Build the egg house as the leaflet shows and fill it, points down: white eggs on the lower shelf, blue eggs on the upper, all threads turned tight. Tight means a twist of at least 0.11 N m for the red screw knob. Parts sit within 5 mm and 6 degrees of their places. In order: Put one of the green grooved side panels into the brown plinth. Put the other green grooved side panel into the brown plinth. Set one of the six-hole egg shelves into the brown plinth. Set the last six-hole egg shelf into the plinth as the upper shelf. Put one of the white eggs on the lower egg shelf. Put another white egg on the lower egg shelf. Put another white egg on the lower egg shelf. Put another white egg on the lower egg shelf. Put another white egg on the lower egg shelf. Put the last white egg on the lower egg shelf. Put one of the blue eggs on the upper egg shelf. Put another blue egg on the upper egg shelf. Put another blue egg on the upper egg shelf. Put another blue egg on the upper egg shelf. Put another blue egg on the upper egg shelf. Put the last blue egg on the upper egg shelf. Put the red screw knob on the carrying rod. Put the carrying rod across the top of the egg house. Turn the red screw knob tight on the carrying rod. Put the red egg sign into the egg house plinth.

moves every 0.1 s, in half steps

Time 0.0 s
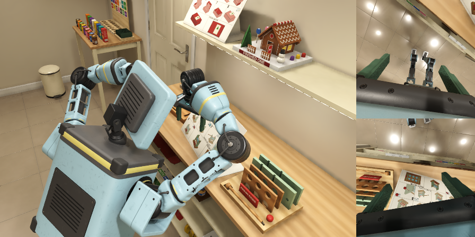C535 R515666483500600500423501563110e548641420 L455680531499600499577500436110e386649554

hold
R500496500e506506507 L500496500e505504504
R498484499e512514521 L498484499e511508510
R498472499e514510527 L500470500e515502510
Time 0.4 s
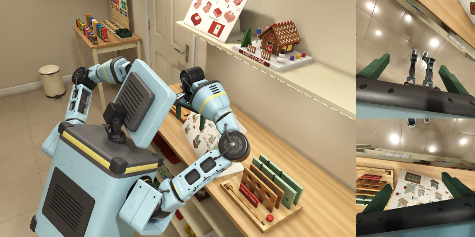C535 R515664483500600500423500563110e549642422 L455678530499600500577500436110e388650555

R501460498501500498500e505488518 L500460500e516490508
R501448498e496464505 L499450497501500498500e516482503
R499448497e491456500 L499450497e513476502
R498456499e495458497 L498456499e509472500
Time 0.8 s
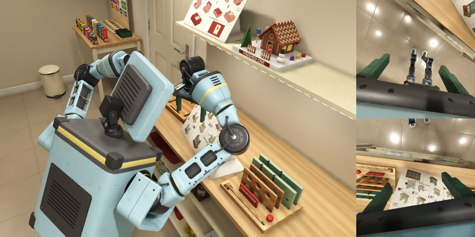C535 R514652482501600500423501563110e549636424 L455667530500600500577500436110e391646556

R497458501e493458497 L500456500e507470499
R500456500e493458497 L500456500e506468496
R501458498e494458495 L499458497e504466495
R499460497501500498500e495458493 L499460497e501464494
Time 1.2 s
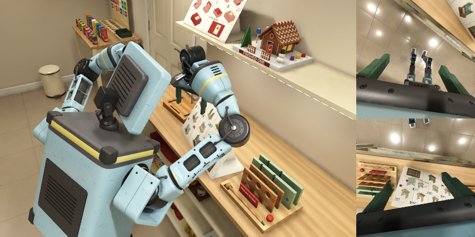C535 R514643482501600500423501563110e547627423 L454657530500600500577500436110e392639555

R498460499e494458495 L500460500503500499500e499462493
R499456502e492456494 L500456500e498458490
R500456500e490456493 L500456500500500500500e496456489
R502462501e490460493 L501462503e494460488
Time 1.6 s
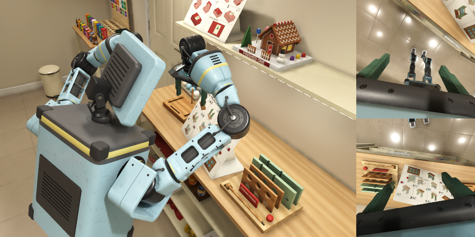C535 R514633482502600501423501563110e545617422 L454647530501600501577500436110e391630553

R503474504499500502500e492466494 L503474504499500502500e494466488
R505488504e494476493 L503488504497500501500e494474490
R505500504499500502500 L505500504497500501500
R503508504
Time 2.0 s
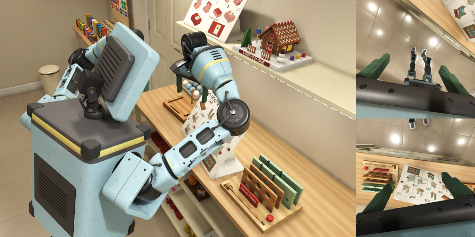C535 R515632483500600500423501563110e544612420 L455646531499600499577500436110e390625551

L500500500
hold
hold
R499506497499506506460e503498488 L494510508503512499460e487496500
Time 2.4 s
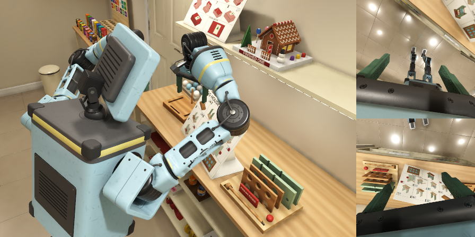C535 R515631483500600500423500563110e544612421 L455646530499600499577500436110e390625552

R499516497499516515460 L488530521506528501460e471502504
R494528495502528528460 L481550535509544500460e451502505
R486540491501540540460 L476566546512556499460e436502505
R481540489498550550461 L473568551514562498460e430502502
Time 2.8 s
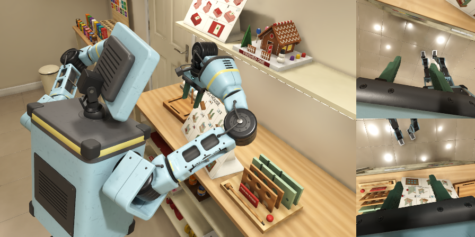C535 R513639481476597502443484581052e549617415 L450658539501600507549505413056e380626552

R478536490495556557500 L472570549514564498471e439524507
R475526492490560562500 L472570549514564498500e445542509
R476518495485562564500 L474572550513564500500
R478506500480560566500 L475568548513562500500
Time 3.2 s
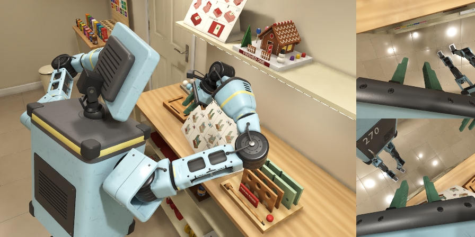C535 R508644480438577514496478598034e556629403 L444674550507599515502514401034e367633554

R480498504479558567500 L477568544513558500500
R487486509476558568500e511540441 L481550535512546499500
R494480513474556569500e505532443 L487532523507530499500
R505476518474554569500 L495514511504516500500
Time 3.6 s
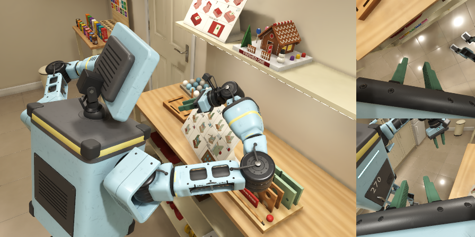C535 R505641482417543535542509590034e559639391 L440684556513598518473521406034e358642553

R514474522472552569500
R521472526472548569500
R528470529474546569500
R536472531474544569500
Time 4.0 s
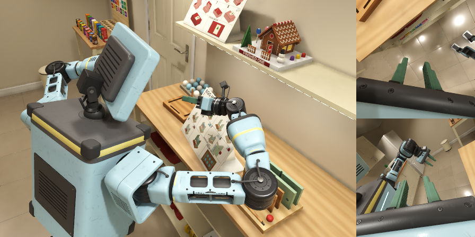C535 R510635488420510560555554564034e559646381 L440685556513597519472522406034e358642553

R543474531474542568500
R550478535476542568500e495510473
R556484536475542570500
R562490536475542570500
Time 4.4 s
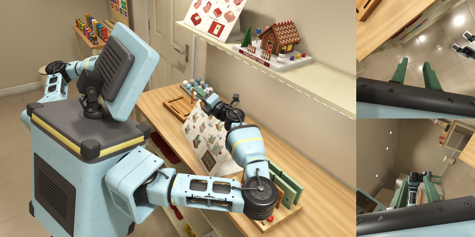C535 R521631496444488582532589534034e558649375 L440684556513597519472522406034e358642553

R565494535476542568500
R566500534478542569500
R564506533479542567500
R561514534478544569500
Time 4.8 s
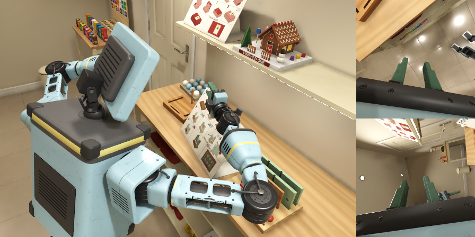C535 R535632504481486597489599512034e558652375 L440684556513597519472522406034e358642553

R558516532478546569500
R552520531477550571500
R542520529477552571500
R527520522479552572500
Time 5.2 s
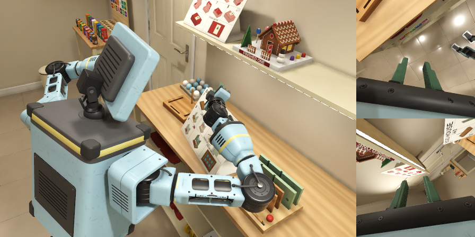C535 R545636511521505598442581509034e560656385 L440684556513597519472522406034e358642553

R515518516482552571500e504478588
R505516509485552573500e499468590
R500516500486552575500e494470588
R498522490485552577500
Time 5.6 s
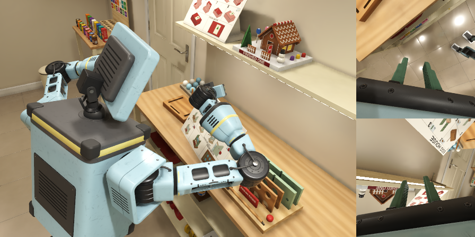C535 R546640512545537582413540529034e560651404 L440684556513597519472522406034e358642553

R497530483485550577500
R498538477485548577500
R498542472484548576500
R498548468482548575500
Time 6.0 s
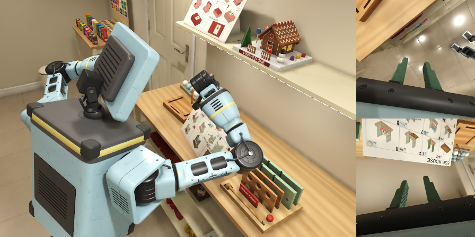C535 R546649507538572558420495559034e557649416 L440684556513597519472522406034e358642553

R498550466481548573500e498496508
R498552463478548574500e502482490
R495548460476548573500e503478479
R492546456475548570500e503486479
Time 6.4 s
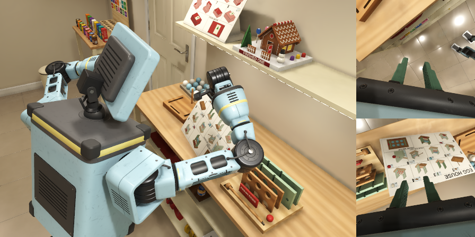C535 R545660498508594533457474586034e557647415 L440684556513597519472522406034e358642553

R491540458473546567500e504496482
R491536463471540561500e503508488
R490526469473532551500 L500500500
R491516476482522533500
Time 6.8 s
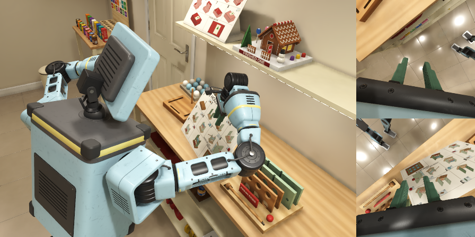C535 R543667490475596515493483598034e558648412 L440684556513597519472522406034e358642553

R496510485489512519500e502500492
R499502493
hold
R500500500500500500500
hold
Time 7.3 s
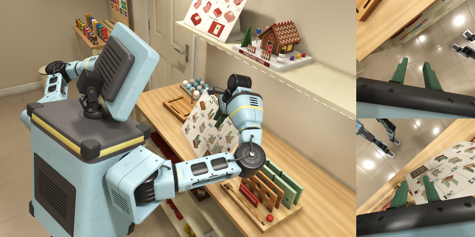C535 R543668489470595512498486599034e558647411 L440685556513597519472522406034e358642553

B501499499
B505496489
B511489472
B518481455
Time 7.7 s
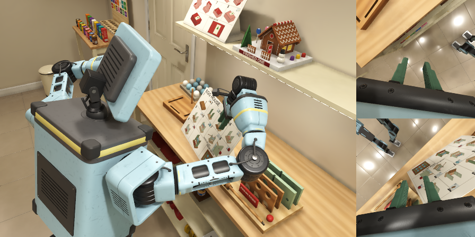C535 R549667483471595514503486599034e560647407 L451684556514597518467522408034e365642556

B522477446
B522478447
B518482458
B511490475
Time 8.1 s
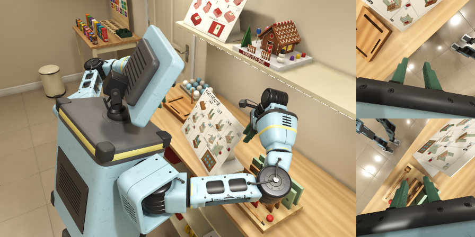C535 R571668464473594518518486597034e569648386 L484685551516597516454521414034e399642564

hold
hold
hold
hold
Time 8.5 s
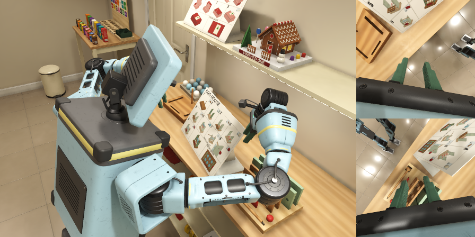C535 R570667464473595518518486597034e569648385 L483684551516597516454522414034e402642565

hold
hold
hold
hold
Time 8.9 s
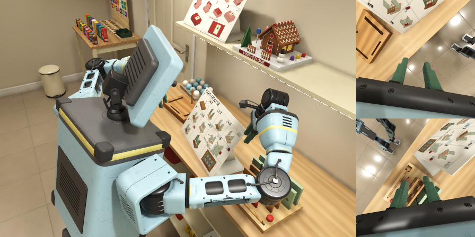C535 R570668464473595518518486597034e569648385 L483684551516597516454522414034e402642565

R508510500501506502500
R518524500501514506500
R534544502502528511500
R549560504504538515500
